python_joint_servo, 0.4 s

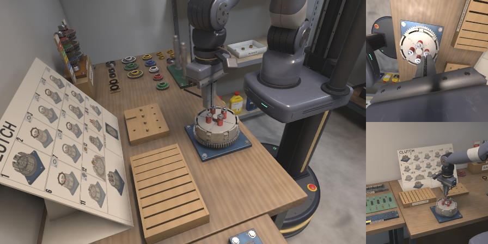R joints -26 26 91 0 62 -89, 442 185 1017, 1 1 -100, 91 42 1, 4. Torso joints 525. Base. Camera 635 631 1344, -20 -75 -63, -95 31 -8
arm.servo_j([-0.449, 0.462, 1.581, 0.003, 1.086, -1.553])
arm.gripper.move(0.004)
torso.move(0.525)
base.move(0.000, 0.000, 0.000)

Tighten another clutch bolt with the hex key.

arm.servo_j([-0.459, 0.441, 1.608, 0.002, 1.080, -1.559])
arm.gripper.move(0.000)
